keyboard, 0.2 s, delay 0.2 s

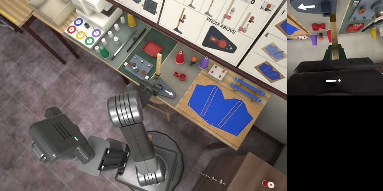R -45 1077 445, 38 55 75, -87 -6 49, 19. Base. Camera 1255, -11 95 30, 99 11 0

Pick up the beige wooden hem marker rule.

> d3 s1 e1 l1 x10
